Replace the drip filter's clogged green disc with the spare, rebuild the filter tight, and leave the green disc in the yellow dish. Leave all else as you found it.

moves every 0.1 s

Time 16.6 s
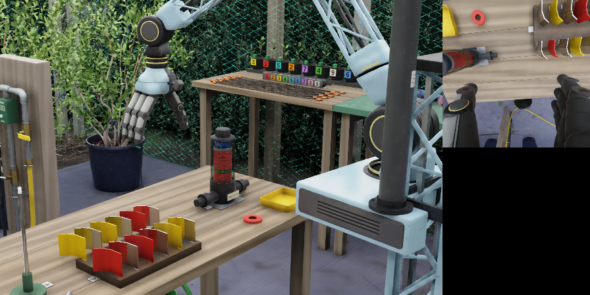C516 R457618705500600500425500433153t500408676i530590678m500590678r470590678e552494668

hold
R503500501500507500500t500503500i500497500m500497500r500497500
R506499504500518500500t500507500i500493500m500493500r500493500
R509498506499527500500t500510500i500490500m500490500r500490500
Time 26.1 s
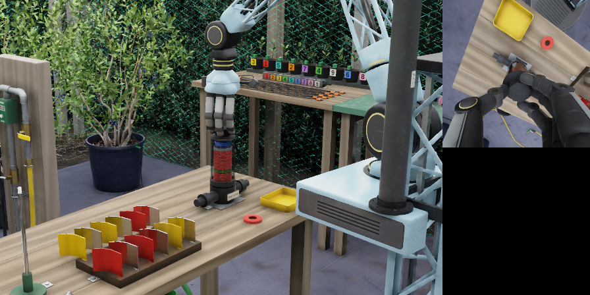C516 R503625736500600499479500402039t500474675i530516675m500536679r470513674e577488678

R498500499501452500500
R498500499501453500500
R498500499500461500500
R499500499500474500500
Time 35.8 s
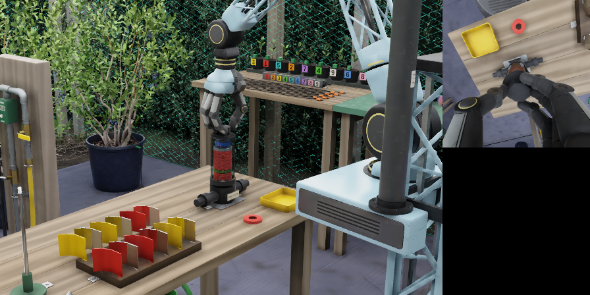C516 R504624735499600500417500445039t500474675i530515675m500536679r470514675e575487673

R499499501500453499500
R499499501500453499500
R498499501500453500500
R498499501500452500500
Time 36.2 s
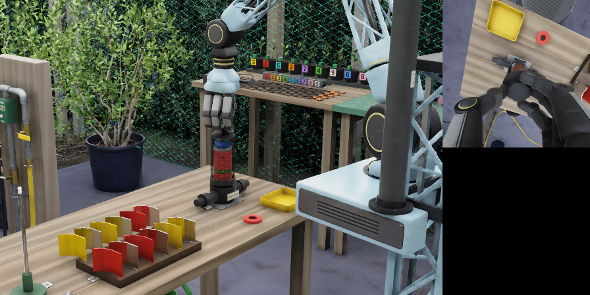C516 R503624736500600500470500404039t500474675i530515675m500536679r470514675e578488677

R498499500500452500500
R498499500500452500500
R497499500500452500500
R498499500501462500500
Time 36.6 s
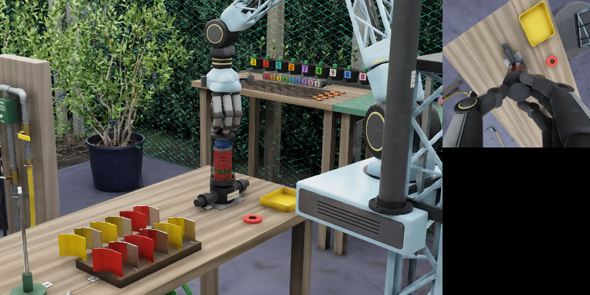C516 R502624736500600499538499407039t500474675i530515675m500536679r470514675e582490683

R499499500501480500500
hold
hold
R499499499500481501500
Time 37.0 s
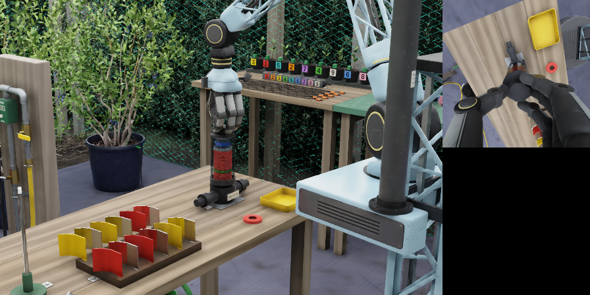C516 R502624736501600500549500413039t500474675i530515675m500536679r470514675e583490684

R498499499500461501500
R498498499500462501500
R499499499500481500500
R499499500501495500500
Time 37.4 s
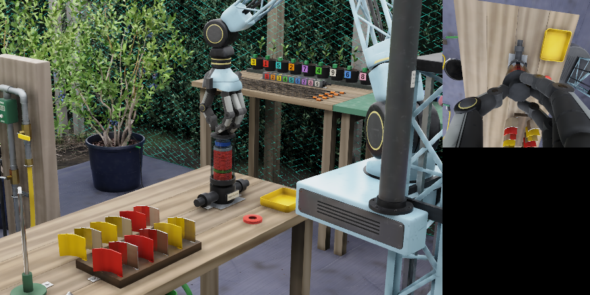C516 R502624735501600500580499440039t500474675i530515675m500536679r470514675e586492688

hold
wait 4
R500499500t500509497i500499499m500486497
Rt500501500i500499500m500499500r500499500
R501499499t500499500i500501500m500501500r500501500e505500501
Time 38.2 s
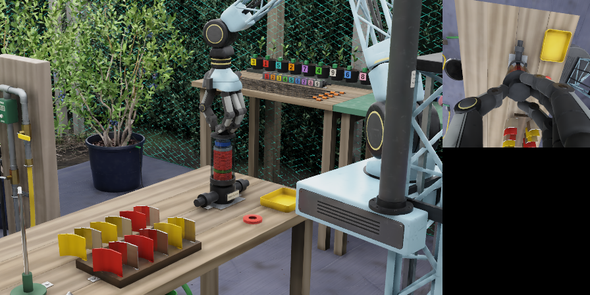C516 R502624735501600500580500440040t500474675i530516675m500536679r470514675e586491687

R502499498e505499501
R503499498t500499500i500501500m500501500r500502500e503498499
R503499497500503500500i500502500
R503500498500520500500t500497499i500507500m500504499r500506500
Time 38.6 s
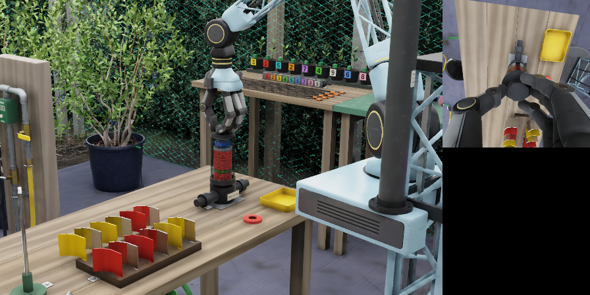C516 R502623735500600501579500439045t500470676i530516676m500538679r470515675e587491687

R502500499500538500500t500492499i500517501m500507499r500516502
R501500500500547500500t500490499i500519502r500519503
R501500500500549500500t500490500m500503500
R501500500500548500500t500496501m500499500r500509502
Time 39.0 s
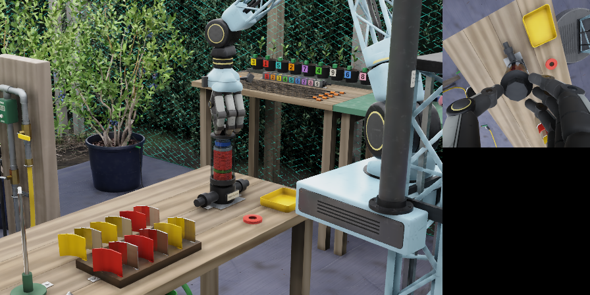C516 R503623734500600500530500405060t500461675i530534677m500544678r470532677e583489682

R501500500500547500500t500500501
R500500500500547500500m500497499
R500499500500547499500m500497500
R500500500500547499500m500497500r500501500
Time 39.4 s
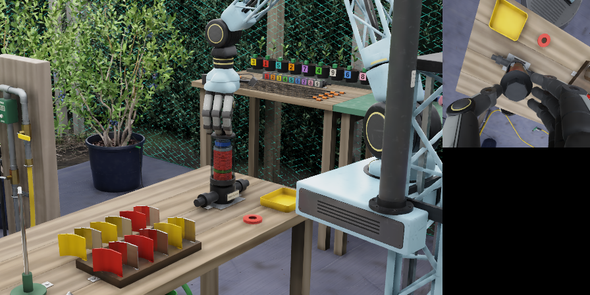C516 R503623734500600500463500407058t500460676i530537678m500541678r470536678e579488677

R501500500500546500500m500497501
R501500500500546500500m500497500
R501499500500547500500m500497500
R500500500500547500500
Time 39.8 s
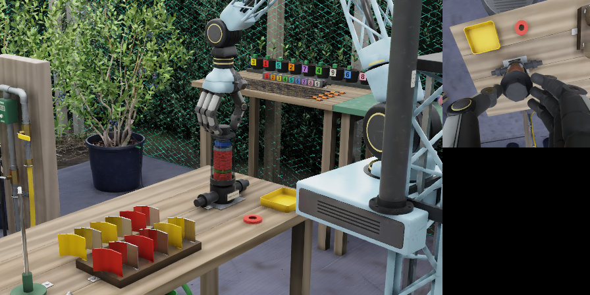C516 R503623734500600500413500451055t500461676i530537678m500538678r470537678e575487673

R500500499500547500500
R500500499500547500500
R500500499500547499500
R500500499500547499500
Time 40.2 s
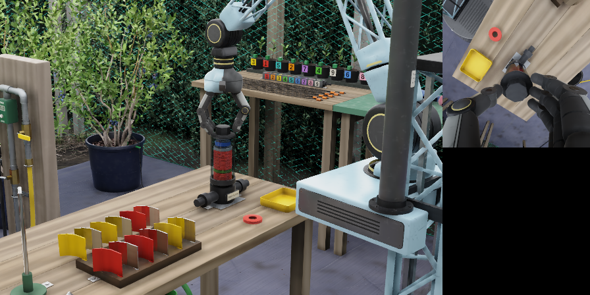C516 R503624734500600500402500518054t500461676i530537678m500537678r470537678e571486669

R500500500500547500500
R500500500500546500500
R500500500500546500500
R499500499500547500500
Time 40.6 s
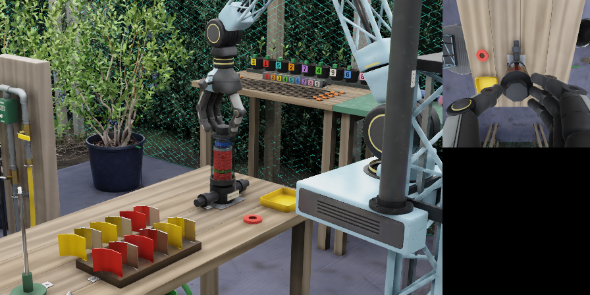C516 R503624734500600500434500575054t500461676i530537678m500537678r470537678e567486666

R499500499500547500500
R500500500500547499500
R500500501500547499500
R500500500500547500500
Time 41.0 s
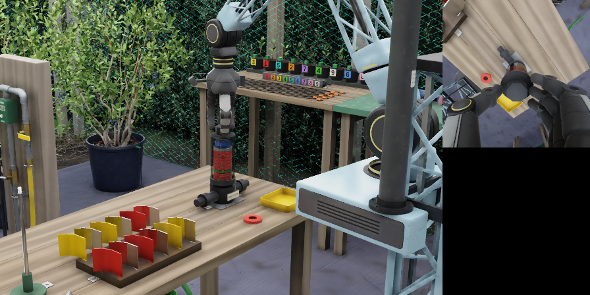C516 R503624734500600499489501599054t500461676i530537678m500537678r470537678e563486662

R500499500501546500500
R500500500501546500500
R499500500500547500500
R500500500500547500500
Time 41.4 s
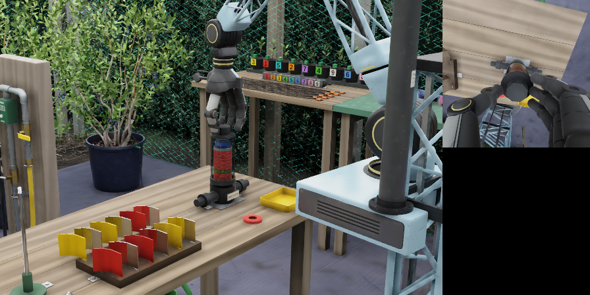C516 R503624734500600500561500579053t500461676i530537678m500537678r470537678e559487658

R500499500500547500500
R500500500500547499500
R499500501500547499500
R499501501500547500500
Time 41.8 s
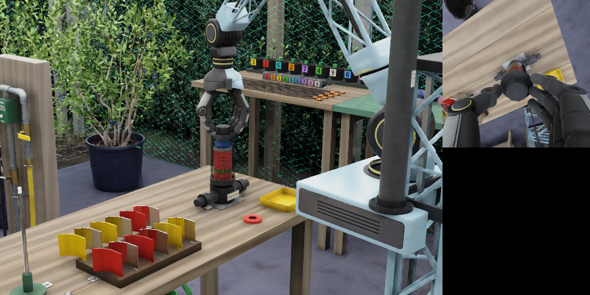C516 R503624734500600500597500523053t500461676i530537678m500537678r470537678e554488655

R500500500500546500500
R501500500500546500500
R500500500500547500500t500501500m500499500r500499500
R500500500500548500500t500505500i500497501m500495500r500495500
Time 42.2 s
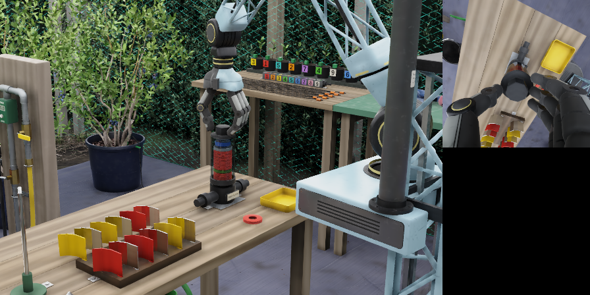C516 R503624734499600500590500457053t500461676i530537678m500537678r470537678e549489650

R501500500500548499500t500508500i500493501m500492500r500492500
R501500501500542499500t500511500i500490501m500490500r500489500
R500500501500525500500t500512500i500488500m500489500r500489500
Rt500500499i500494500m500500499r500494500
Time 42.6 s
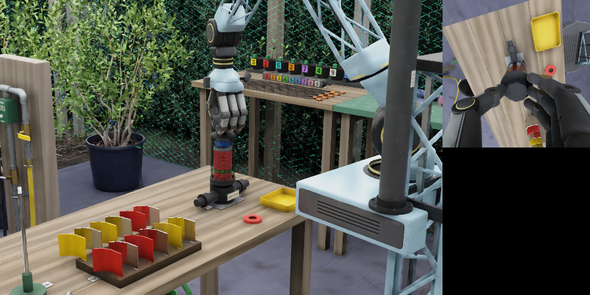C516 R503624734500600500553500415041t500468677i530528679m500532679r470527678e544491647

R499500501500501500500i500494500m500500499r500496500e495503497
R498501502t500509497i500498499m500493498r500498499e493504497
R498500503t500518494i500494497m500488497r500494497e494504499
R498499503500494500500t500525492i500491496m500483496r500490496
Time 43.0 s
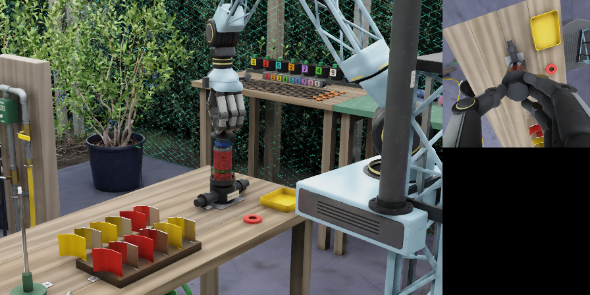C516 R503624735500600500552500415040t500471675i530522677m500534679r470522677e542492646

R498500502500476500500i500492497m500481495
R498499500500459500500i500494498m500478494
R498499498501452501500m500475494r500497499
R499499498501451501500t500519493
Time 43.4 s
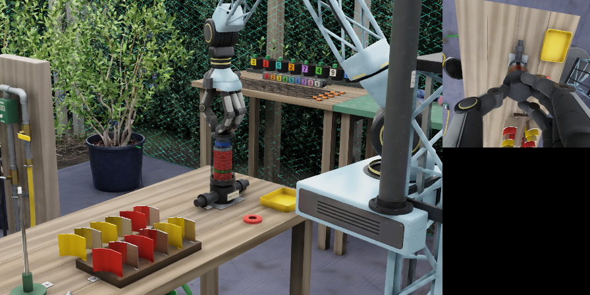C516 R502624735501600500586499449039t500475675i530517675m500537679r470515675e546491649

R499499497500451501500i500496499m500474494
R499499497500451501500
R500499497500451501500
R500499497500452501500
